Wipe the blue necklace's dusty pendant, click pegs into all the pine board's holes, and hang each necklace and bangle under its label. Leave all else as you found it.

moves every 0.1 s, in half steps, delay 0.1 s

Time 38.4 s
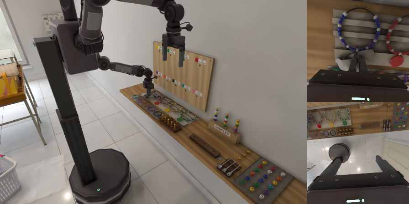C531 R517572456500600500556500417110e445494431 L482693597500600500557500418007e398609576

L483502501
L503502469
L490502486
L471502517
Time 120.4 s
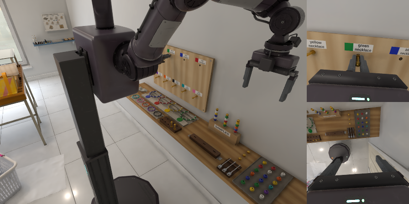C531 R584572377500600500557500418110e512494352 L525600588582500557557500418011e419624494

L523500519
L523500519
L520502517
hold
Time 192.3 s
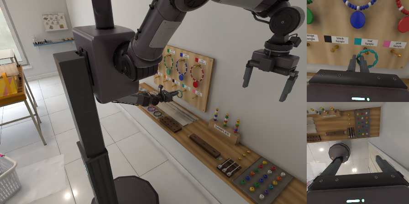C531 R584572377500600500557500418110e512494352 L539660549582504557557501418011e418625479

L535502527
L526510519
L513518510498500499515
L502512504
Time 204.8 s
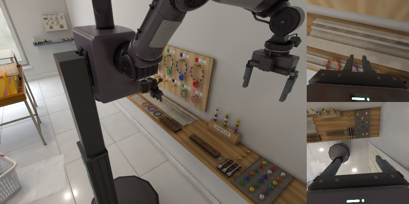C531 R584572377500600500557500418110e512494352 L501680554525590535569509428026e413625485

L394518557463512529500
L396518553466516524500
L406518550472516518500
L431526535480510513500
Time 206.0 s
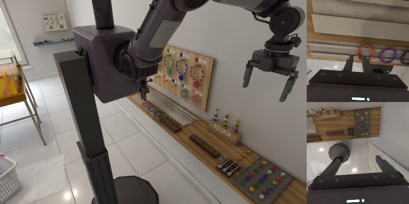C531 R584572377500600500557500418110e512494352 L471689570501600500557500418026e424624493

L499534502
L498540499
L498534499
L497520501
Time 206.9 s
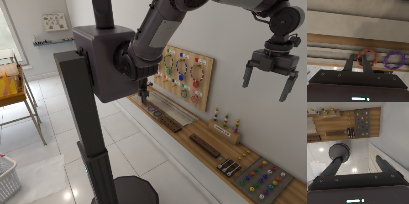C531 R584572377500600500557500418110e512494352 L472698570500600500557500418026e425624495

hold
hold
hold
hold
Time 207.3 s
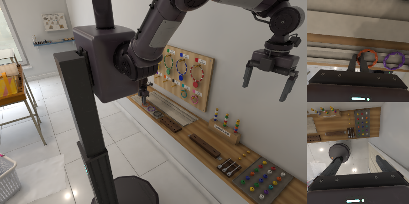C531 R584572377500600500557500418110e512494352 L472698570500600500557500418011e425624495

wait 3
L498500499
hold
hold
L500474500501500498500
L502446504508500495500
L509432515525500487500
L519430526541500479500
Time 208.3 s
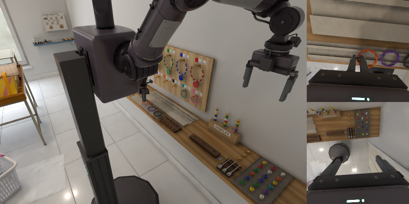C531 R585572377500600500557500418110e512494352 L473690571503600505557502418011e424624493

L528444531549504474500
L535462535551508471500e465500462
L538470538551510468500e475498461
L539468536549514467500e482496465
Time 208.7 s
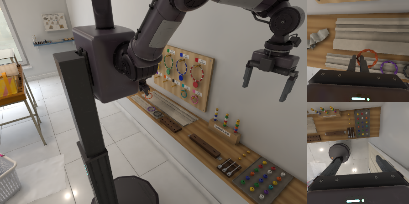C531 R584572377500600500557500418110e512494352 L480679578524588540557521420011e415625483

L538468533544516464500
L536468529539518460500
L535468524531520453500
L535466519524520446500
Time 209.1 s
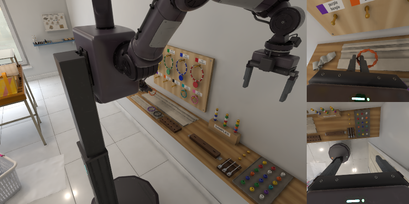C531 R585572377500600500557500418110e513494352 L488672585552562559554530422011e412624477

L533466518517516442500
L532466520510512438500
L532464520502508436500
L534466521498504438500
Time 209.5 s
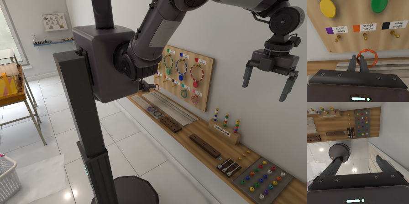C531 R584572377500600500557500418110e513494352 L496664589578525558556514418011e412624482

L535476524502502459500
L534486525504500482500
L521492515
L504498505
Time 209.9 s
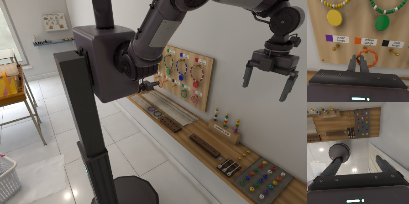C531 R585572377500600500557500418110e513494352 L504660594582503557557500418011e419624492

hold
hold
hold
hold
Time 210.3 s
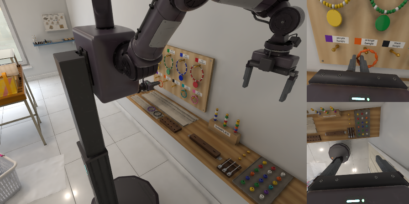C531 R584572377500600500557500418110e512494352 L504660594582504557557500418011e419624492

L514500511
L530498521501500498500
L535498527
L535502527
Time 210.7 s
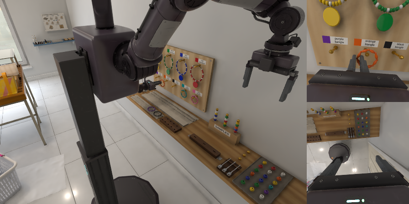C531 R584572377500600500557500418110e512494352 L509660597582503557557500418011e422624496

L525510520
L513518510500500500515
L503514502
L499502502
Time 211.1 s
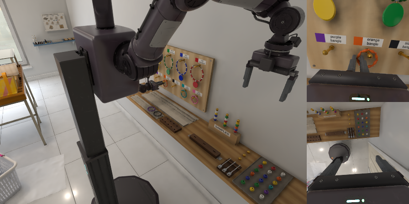C531 R585572377500600500557500418110e512494352 L514663601582503557557500418011e426622503

hold
hold
hold
hold
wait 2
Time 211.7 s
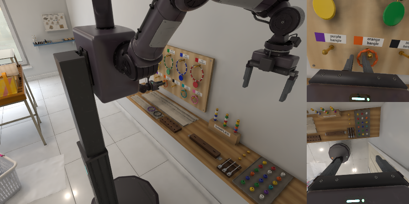C531 R584572377500600500557500418110e512494352 L514663601582503557557500418026e427622503

L472500480499500502500
L447502460498500503500
L434512443491504515500
L437522435483506532500e452508426
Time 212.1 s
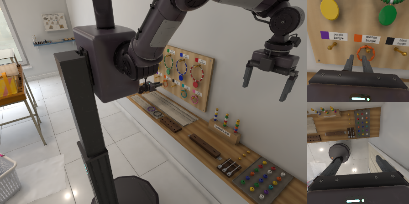C531 R585572377500600500557500418110e512494352 L507664595582507556556500417026e422624497

L455530439476506542500
L475532449473504547500
L482534453472502549500
L480536452471500548500
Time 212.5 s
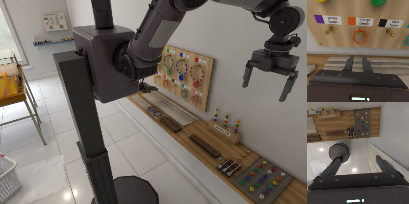C531 R584572377500600500557500418110e513494352 L498670582576543549553503415026e413625483

L477532453470498545500
L474528451469498547500
L472528447469496547500
L471526449469494547500
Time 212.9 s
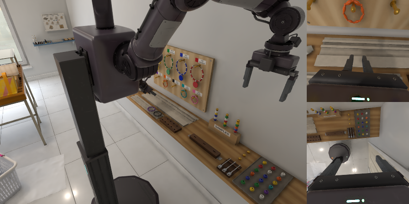C531 R584572377500600500557500418110e513494352 L493677572554576536553502415026e412624481

L472524447466494547500
L472522447465496549500
L470520446466496547500
L471520452468496544500
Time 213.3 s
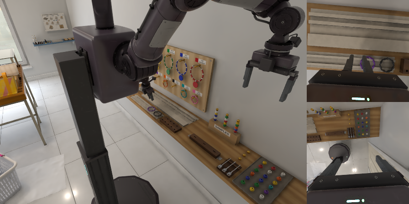C531 R585572377500600500557500418110e513494352 L488683559521597515556501417026e415625484

L477528465476496532500
L487534480486498519500
L492524490
hold
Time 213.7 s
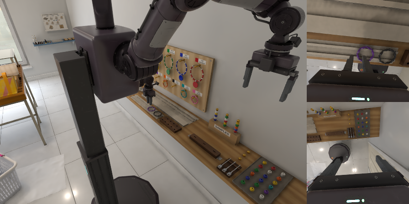C531 R585572377500600500557500418110e512494352 L484689553500600501558500418026e421625489

hold
hold
L499518502
L499536502498502499500
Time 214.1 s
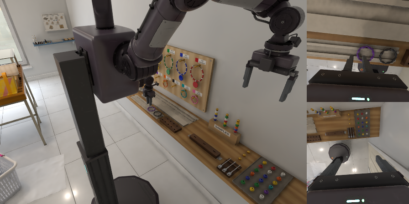C531 R584572377500600500557500418110e512494352 L484690553500600501558500418026e420625489

L499540502
L499534502500502500500
L497518501
L497504501
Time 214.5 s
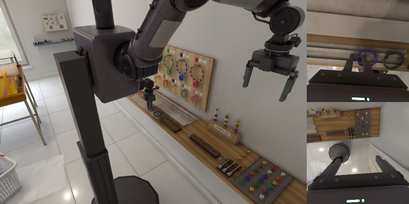C531 R584572377500600500557500418110e512494352 L484698553500600500557500418026e420624492

hold
L498500499500500500474
hold
hold
hold
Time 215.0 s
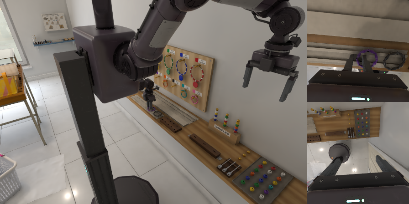C531 R584572377500600500557500418110e512494352 L484698553500600500557500418026e420624492

L497498501
hold
hold
hold
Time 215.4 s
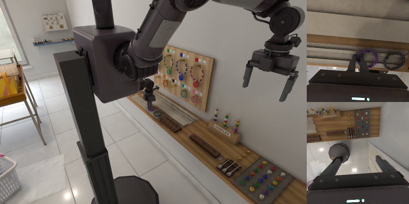C531 R584572377500600500557500418110e512494352 L484698553500600500557500418011e420624492

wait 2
L497472501502500497500
L499444506505500491500
L502432527518504478500
L506432548531508465500
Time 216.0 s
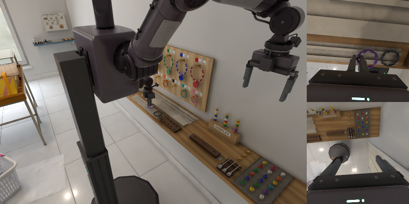C531 R585572377500600500557500418110e512494352 L484690554505600504556500417011e419625489

L504446570536508457500
L504464585537508452500
L504472589537510452500
L502470588536510454500
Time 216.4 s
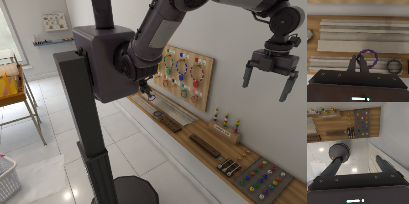C531 R584572377500600500557500418110e512494352 L486679570538588529552505415011e413625484

L500470584531508453500
L499466582529506452500
L495466580528504451500
L494464578526502450500
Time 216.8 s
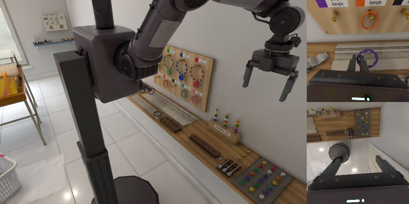C531 R584572377500600500557500418110e513494352 L486672589567560544549508413011e411624487

L491462579523498451500
L491460579522496450500
L494462578521492452500
L499464574517490457500
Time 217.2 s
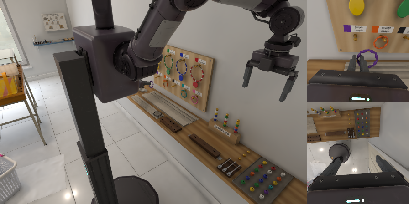C531 R584572377500600500557500418110e513494352 L485664606582523553553504415011e413623499

L514476558511494471500
L522488540507498485500
L515494518
L502496504
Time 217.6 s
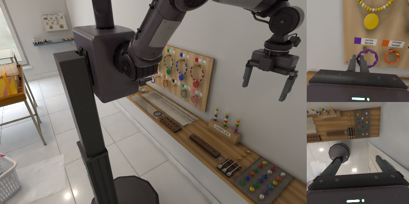C531 R584572378500600500557500418110e512494352 L488660618582503557557500418011e417619514

hold
hold
hold
hold
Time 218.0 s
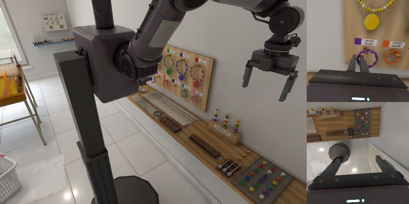C531 R584572377500600500557500418110e512494352 L488660618582504557557500418011e418619515

L515500509
L530498521
L535498527
L536502525
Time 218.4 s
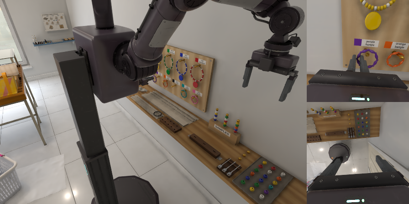C531 R584572377500600500557500418110e512494352 L493660621582503556557500417011e420617519

L529510518
L514516511500500500515
L503512502
hold
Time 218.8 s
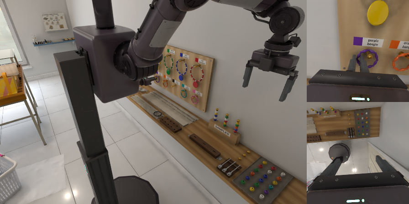C531 R584572377500600500557500418110e512494352 L498663625582503556557500417011e425610529

hold
hold
hold
L498498499
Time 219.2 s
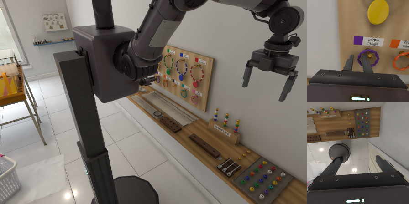C531 R584572377500600500557500418110e512494352 L498663625582503556556500417026e425609530

hold
hold
hold
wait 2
L499496494
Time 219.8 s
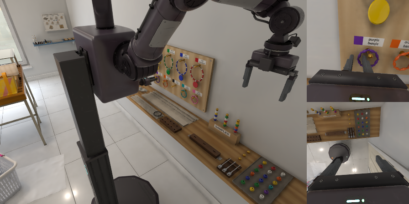C531 R584572377500600500557500418110e512494352 L498663625582503556556500417026e425609531

hold
L498496496
hold
hold
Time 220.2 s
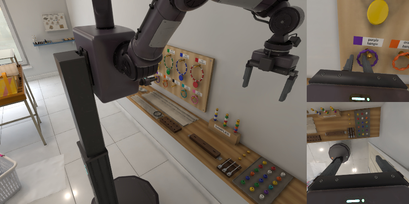C531 R584572377500600500557500418110e512494352 L498663625582504556556500417026e425610529

L473498479
L450500455498502503500
L449512426492510516500e468552403
L463518404487518529500e469540406
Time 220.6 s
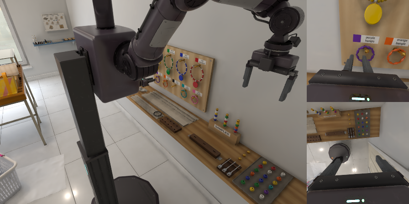C531 R584572378500600500557500418110e512494352 L492664618583507555555500416026e421616521

L487530396479522541500e471528414
L511534399477520549500
L522536400477516552500
L520534399476512554500
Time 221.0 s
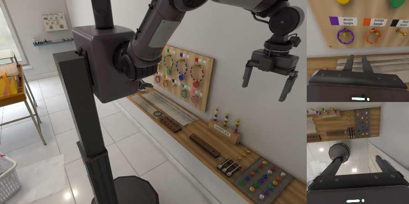C531 R584572377500600500557500418110e512494352 L490671595582542538541502409026e415623501

L515532396475506552500
L510528396476500551500
L509526395476496551500
L508526397476494551500
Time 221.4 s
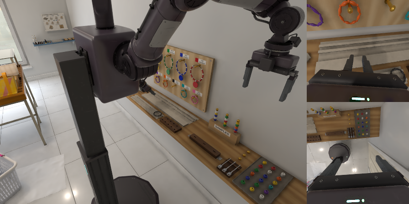C531 R584572377500600500557500418110e512494352 L494677573559577525538501408026e413624489

L506524395475492552500
L504522394475490552500e523502493
L502518398476488551500
L502518402476488546500
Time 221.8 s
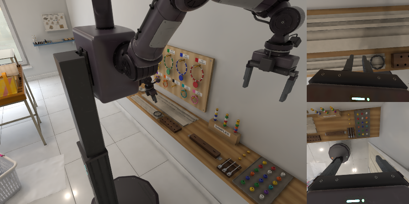C531 R585572377500600500557500418110e513494352 L496682549523597511545500411026e415625485

L498526431482494533500
L498534461490500520500
L496526483495500509500
hold
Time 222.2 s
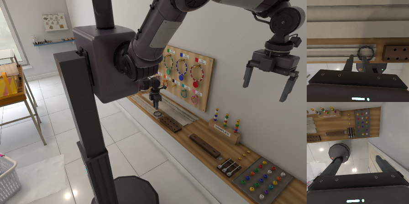C531 R585572377500600500557500418110e512494352 L496689535500600501548501412026e420625488

L498500499
hold
hold
hold
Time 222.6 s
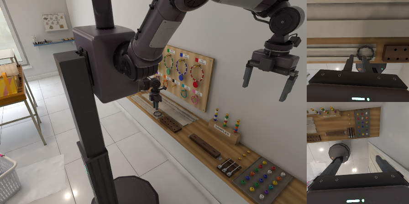C531 R584572377500600500557500418110e512494352 L496689535500600500548500413026e420625488

L498500503
L497502505
hold
hold
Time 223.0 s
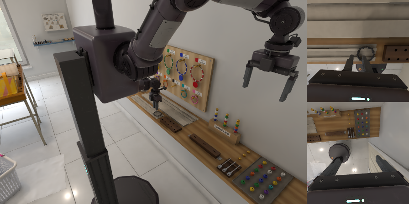C531 R584572377500600500557500418110e512494352 L496689536500600500548500413026e421625488

hold
L497516498500492500500
L497534498500484500500
L497538498500488500500
L498534499
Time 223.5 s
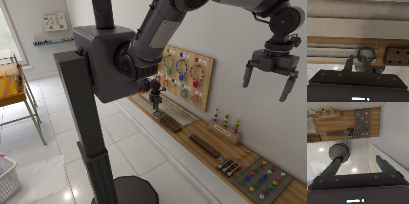C531 R584572377500600500557500418110e512494352 L496693535500600500554500416026e420625489

L498520499
hold
hold
L497500501500500500474
hold
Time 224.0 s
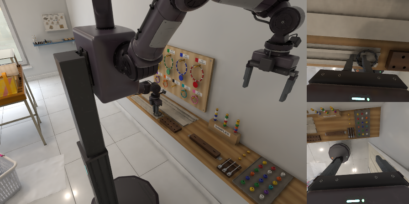C531 R584572377500600500557500418110e512494352 L496698535500600500555500417026e420625490

hold
L497498501
hold
hold
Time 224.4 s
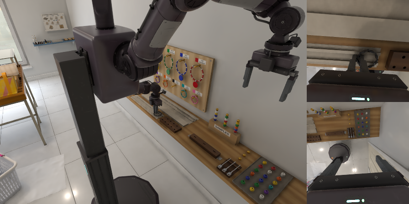C531 R584572377500600500557500418110e512494352 L496698535500600500555500417011e420625490

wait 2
L499472502502500497500
L502444504505500491500
L509432512511502474500
L519432523519504458500
